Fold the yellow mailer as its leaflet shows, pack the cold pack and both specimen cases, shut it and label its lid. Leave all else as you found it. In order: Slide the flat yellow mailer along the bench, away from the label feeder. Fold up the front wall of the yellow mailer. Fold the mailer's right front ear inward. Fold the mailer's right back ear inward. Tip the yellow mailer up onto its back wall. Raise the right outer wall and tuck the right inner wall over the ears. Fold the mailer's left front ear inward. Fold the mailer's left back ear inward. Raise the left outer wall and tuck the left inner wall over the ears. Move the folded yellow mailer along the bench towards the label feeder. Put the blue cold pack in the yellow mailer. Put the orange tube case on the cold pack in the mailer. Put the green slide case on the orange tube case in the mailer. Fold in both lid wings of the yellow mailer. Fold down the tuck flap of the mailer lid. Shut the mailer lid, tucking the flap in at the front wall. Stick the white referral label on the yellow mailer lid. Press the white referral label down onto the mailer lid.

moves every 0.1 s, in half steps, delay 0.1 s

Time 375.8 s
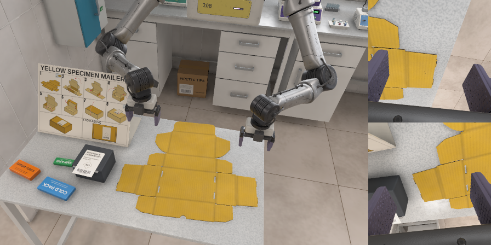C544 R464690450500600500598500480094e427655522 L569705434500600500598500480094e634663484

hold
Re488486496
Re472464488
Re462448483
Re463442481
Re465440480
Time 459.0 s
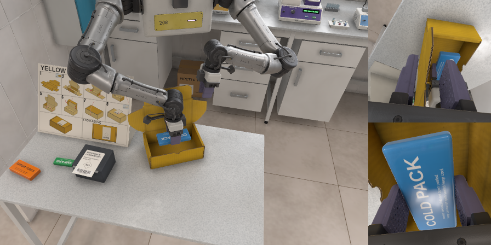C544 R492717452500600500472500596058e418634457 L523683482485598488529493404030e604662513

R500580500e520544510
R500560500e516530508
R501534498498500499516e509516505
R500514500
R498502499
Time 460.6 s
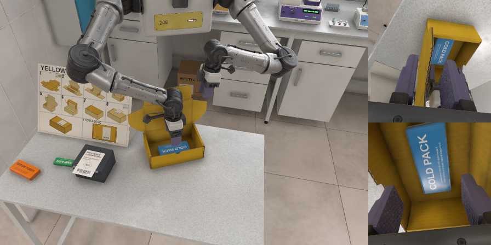C544 R491711451500600499472501596074e418633457 L524683482485598488529493404030e604662513

R390470443500510500500e407468524
R378486439500512500500
R375492440500514500500
R373492441500514500507
R370496451500516500500e418486546
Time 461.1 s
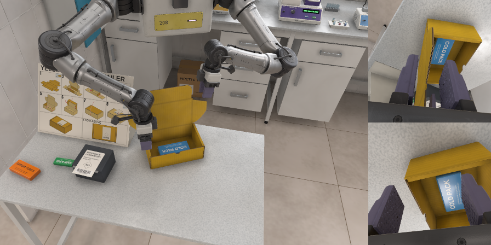C544 R463705436500600500482500598074e396625463 L523683482485598488529493404030e604663513

R365498464500520500500e424482546
R363500477500522500500
R362502485500524500500
R361506491501526503500
R361504494501528503500
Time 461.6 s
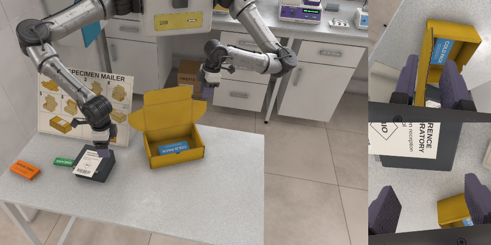C544 R428704429501600500501500600081e375622476 L523683482485598488529493404030e604662513

R362502492500528500500
R361504491500526500500e456494551
R360506493500526500500e463492546
R362508492499526502500e471496539
R367514492499524502500e478502534
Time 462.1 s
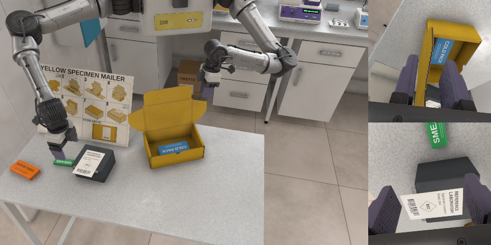C544 R392706426501600500525500597081e362621490 L523683482485598488529493404030e604662513

R373522493500520500500e488506519
R380528492500516500500
R383534491499512502500
R386536493499512502500
R395536495499510502500
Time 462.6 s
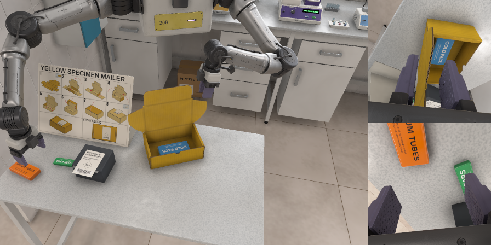C544 R360712424500600500540500592081e359623494 L523683482485598488529493404030e604662513

R435522496500506500500
R474508498
hold
R503500499499500502500
hold
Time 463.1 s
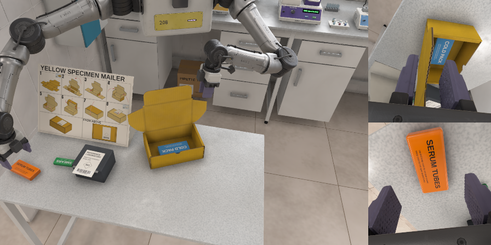C544 R348716424500600500543500590081e361628492 L524683482485598488529493404030e604662513

hold
R502530501
R502560501
R505574503
R504568500500500500485e532542476
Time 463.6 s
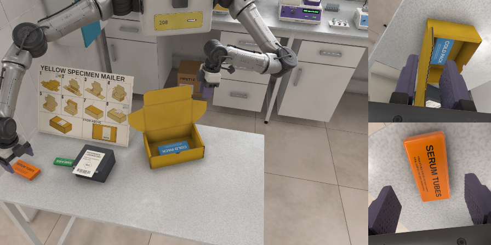C544 R348724424500600500543500590081e363631491 L523683482485598488529493404030e604662513

R502556501e529536479
R500544500
R500524500
R500508500
hold
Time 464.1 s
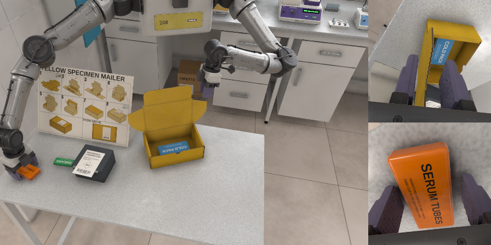C544 R349735424500600500543500590069e370640486 L524683482485598488529493404030e604662513

R500500500500500500484
hold
hold
R500500500
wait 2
R500454500
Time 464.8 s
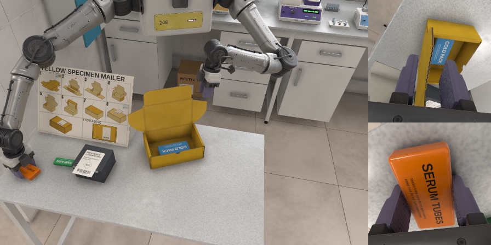C544 R349735424500600500543500590052e370640486 L523683482485598488529493404030e604662513

R500410500
R494384499
R503388499
R539404502501494498500
R577426504501488498500e475454530
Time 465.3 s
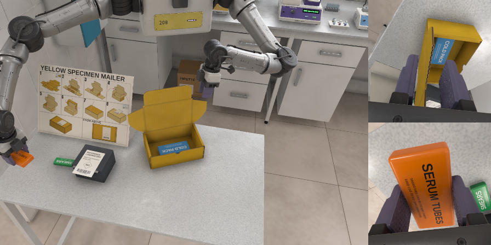C544 R349712424500600500543500590052e360627493 L523683482485598488529493404030e604662513

R610460505500482500500e489468512
R630486506500478500500
R642500508501476498500
R645500507501476498500
R640500507500478500500
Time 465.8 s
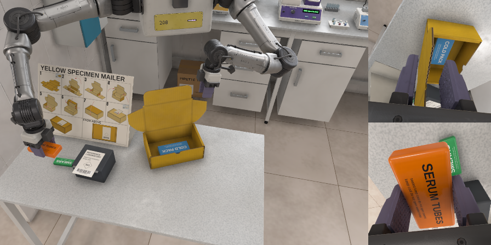C544 R380705426500600500526500596052e358621495 L524683482485598488529493404030e604662513

R639500506500478500500e531496457
R640500507501476498500
R643498506501476498500
R640500507500476500500
R639500509500476500500e564504436
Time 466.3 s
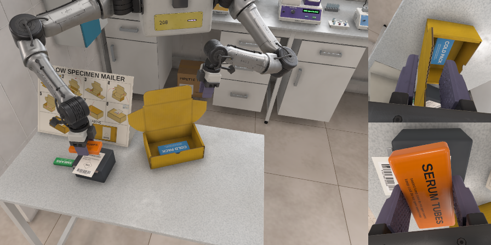C544 R416705428500600500506500600052e367621484 L523683482485598488529493404030e604662513

R639500509500478500500
R639500511501478498500
R635504522501480498500
R629506533500482500500e574510453
R621510544500484500500e577510456
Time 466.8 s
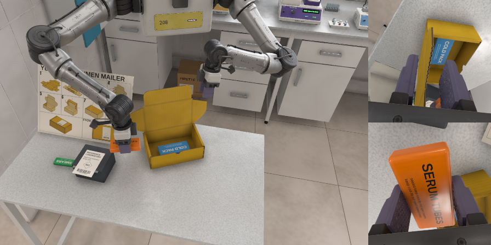C544 R452705432500600500486500599052e385624469 L523683482485598488529493404030e604662513

R614512550500488500500e576514462
R612514558501490498500e577522468
R611516559500490500500e583524471
R610516561500488500500e588522473
R602514555500490500500e588520478
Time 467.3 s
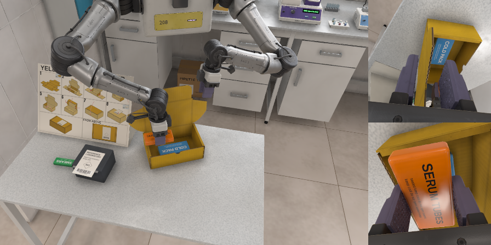C544 R481709446500600500476500597052e406628459 L523683482485598488529493404030e604662513

R565508536501494498500
R525502513
hold
hold
hold
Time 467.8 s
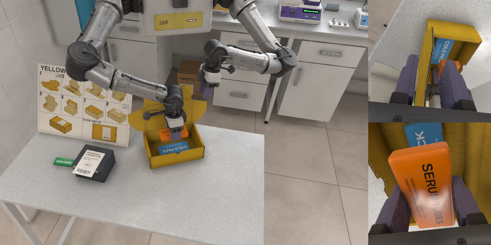C544 R492710452500600500472500596052e418631457 L523683482485598488529493404030e604662513

hold
R498532499
R498564499
R501580503
R502574501
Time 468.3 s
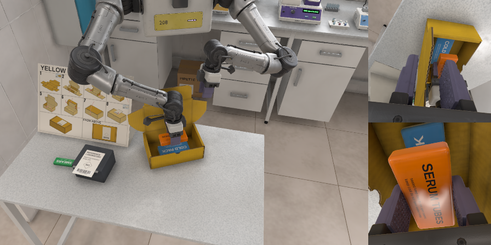C544 R492719452500600500472500596052e419635457 L523683482485598488529493404030e604662513

R500556500
R498536499498500499517
R500516500
R500506500
hold
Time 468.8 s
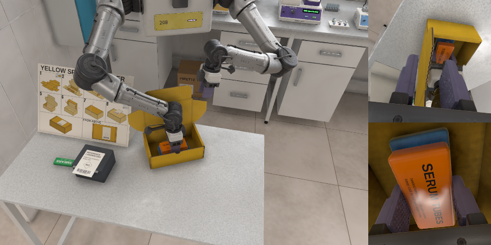C544 R492729452501600500472500596052e421643459 L523683482485598488529493404030e604662513

hold
hold
hold
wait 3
R501454498e497464489
R498410495e485440486
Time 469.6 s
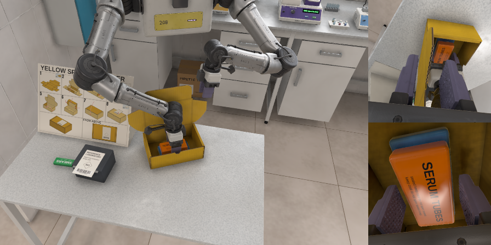C544 R492729452501600500472500596069e421643459 L523683482485598488529493404030e604662513

R489386486
R472400481502502501500
R435432464502506501500
R399466448500508500500
R375486438499510502500e403476531
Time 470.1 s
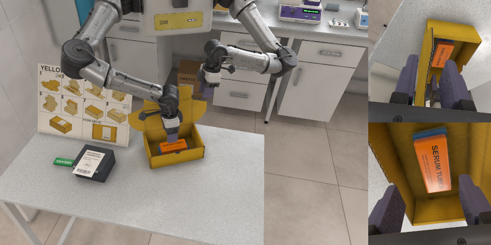C544 R487707448501600500474500596069e412628458 L524683482485598488529493404030e604662513

R370492438500510500493e410476535
R372494443500510500500
R369496453500512500500
R363498470500516500500
R361500487500520500500e415490560
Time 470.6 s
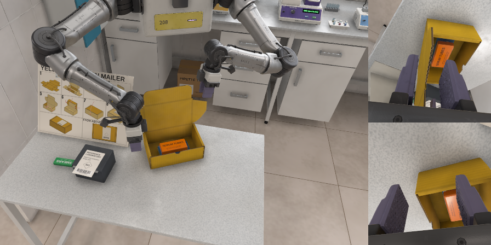C544 R454704433501600500483500598062e388623467 L524683482485598488529493404030e604662513

R360504500499522502500e421486563
R361506507499522502500
R360510509500522500500
R362514510502522501500
R369524509502518501500
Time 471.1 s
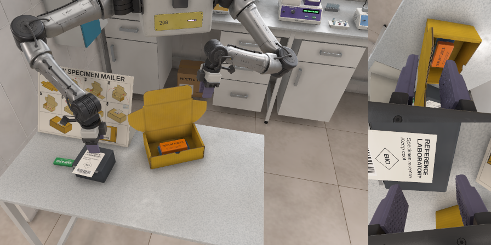C544 R418705432501600500501500600062e367621484 L523683482485598488529493404030e604662513

R378534509500516500500
R385544508500512500500e475502535
R397546508499510502500
R436530503
R475512501
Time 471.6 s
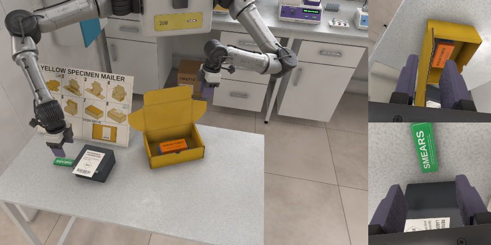C544 R387714434500600500515500599062e358622495 L523683482485598488529493404030e604663513

R501502498500500500500
hold
R502504501500500500497
R500530500500500500497
R502556501
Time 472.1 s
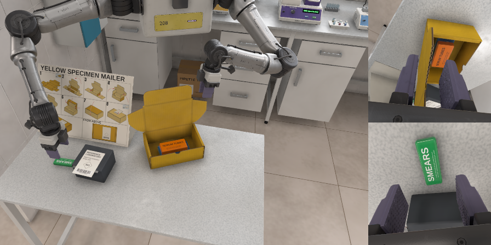C544 R383716434500600500516500599062e358623496 L523683482485598488529493404030e604663513

R504570502
R504566502500500500484
R502556501
R501542498
R501524498
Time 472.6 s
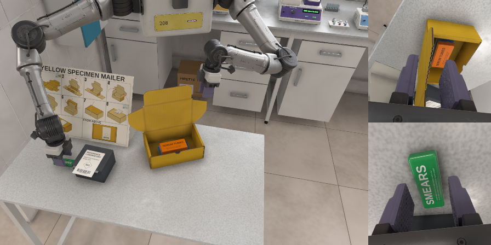C544 R384732434500600500516500599045e363630490 L523683482485598488529493404030e604663513

hold
hold
R500500500500500500484
hold
hold
hold
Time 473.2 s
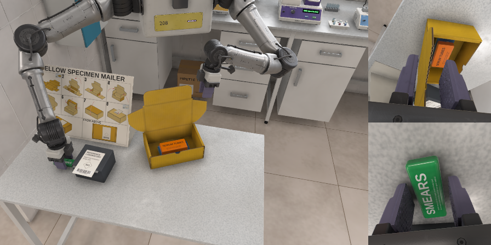C544 R384735434500600500516500599044e364632489 L523683482485598488529493404030e604663513

hold
hold
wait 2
R500458500
R500414500e471454530
R496388498e466444536
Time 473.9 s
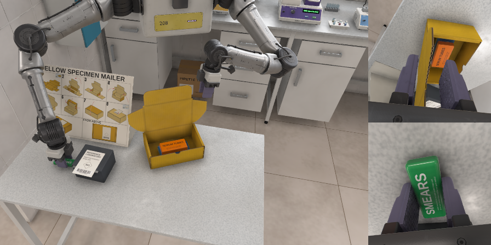C544 R384732434500600500516500599031e363631490 L524683482485598488529493404030e604663513

R503392499
R530406498500496500500
R563422496500490500500
R598456492500486500500
R623484489500484500500
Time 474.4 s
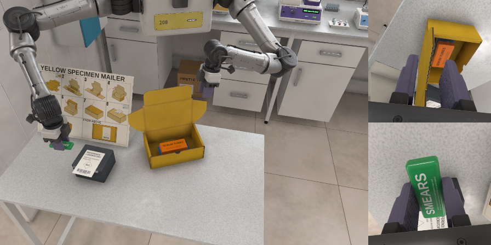C544 R390707434500600500513500599031e357620497 L523683482485598488529493404030e604662513

R637500492502482501500e552506430
R637500492500480500500e557500428
R633500490501480498500
R633500490501482498500
R633502494500482500500
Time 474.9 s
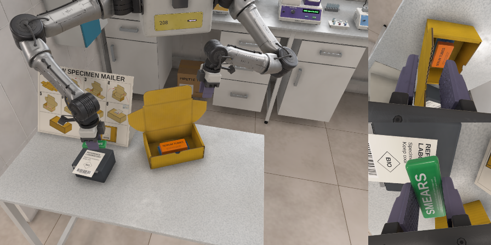C544 R423705432500600500496500600031e370621481 L523683482485598488529493404030e604663513

R635502500500482500500
R629504512500484500500e581506443
R622506525500486500500
R614510541500488500500
R609514551501490498500
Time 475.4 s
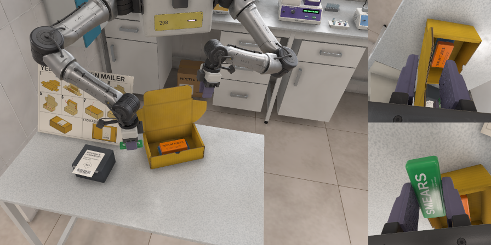C544 R457705434500600500482500598031e390624466 L523683482485598488529493404030e604662513

R606514557501492498500e574520470
R605514554500492500500e580518471
R607514555500492500500e588518473
R600514554500492500500e583522480
R562508537e553514489
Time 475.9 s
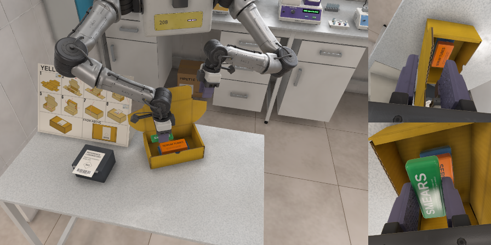C544 R484709448500600500474500597031e411629458 L523683482485598488529493404030e604662513

R522502514
R498500499
hold
hold
hold
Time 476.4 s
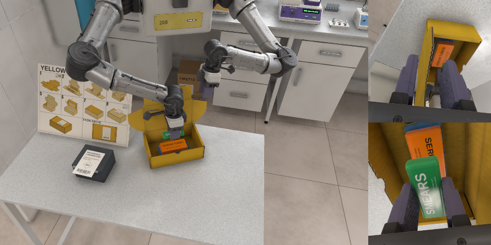C544 R492710452500600500472500596031e418631457 L523683482485598488529493404030e604662513

R498538499
R498572499
R501576503
R502552501498500499516
R501526498
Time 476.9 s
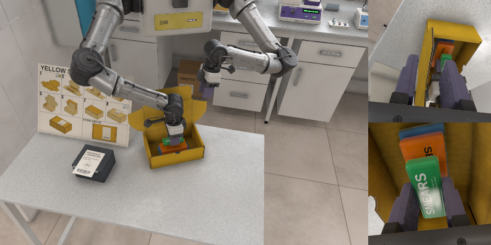C544 R492721452500600500472500596031e420638458 L524683482485598488529493404030e604662513

R498508499
hold
hold
hold
hold
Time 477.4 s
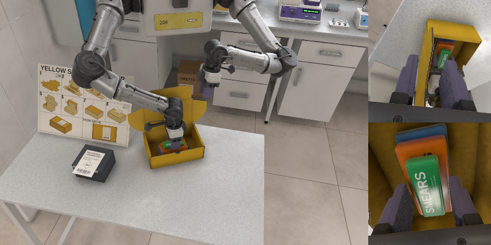C544 R492724452500600500472500596047e421640458 L523683482485598488529493404030e604662513

hold
R491466495e487474495
R480432490500500500483e470452493
R469414482501500498500e454444497
R460418482e447446502
R442420477501498494500e428448513
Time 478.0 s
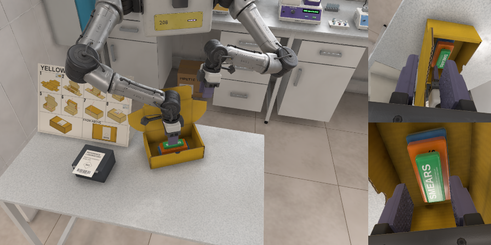C544 R489713450501600500472501596045e415632457 L523683482485598488529493404030e604662513

R423424467500498491500e406452526
R407428461501500489500e398452535
R406430465501500489500
R408430482501498489500
R411436502501498489500
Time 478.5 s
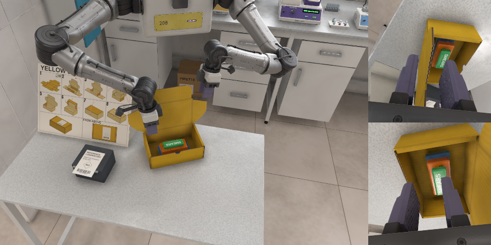C544 R469694442508600500471502596030e392620464 L523683482485598488529493404030e604663513

R426452538501498489500
R445468568501500489500
R461486584
R472498576500500496500e457498545
R485504546
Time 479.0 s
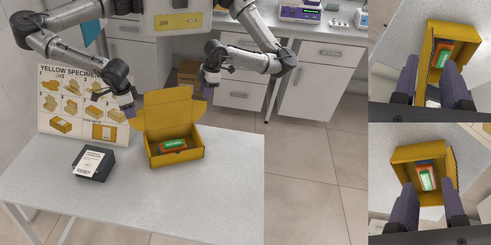C544 R452682453517599501471505596030e370616480 L523683482485598488529493404030e604663513

hold
hold
hold
R504526502 L496526494503502499500
R508552502 L495552488506504501500
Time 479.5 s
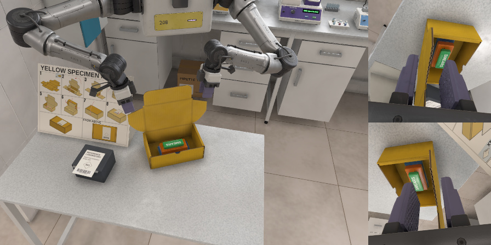C544 R450683459518598501471505595030e367616483 L524683482485598488529493404030e604662513

R512566504 L492568489
R512560502500500500470 L493562492502502501470
R506540501 L495540497
hold
hold
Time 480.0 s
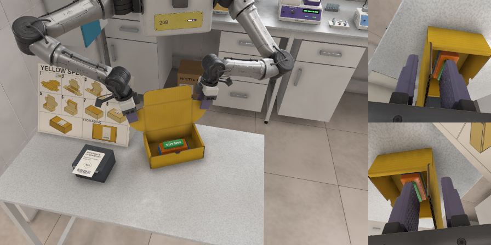C544 R452696459518598501471504595029e371622480 L522696480485598492527496404030e602667516

hold
L500500500
hold
hold
R501500498500496500500 L499500497500504500500
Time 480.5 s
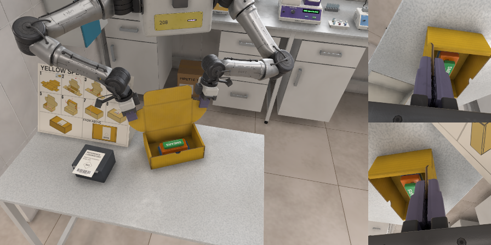C544 R452696459518598501471505595002e371622480 L522696480485598491527496404003e602667516

R505500489504476502500 L502500488503524499500
R511500479505454503500 L503500477504546500500
R514500473505442503500e532490469 L501500471506558501500
R517500475505440503500e538490466 L499500470506562501500
R518500478506440501500e540494466 L497500471506562501500
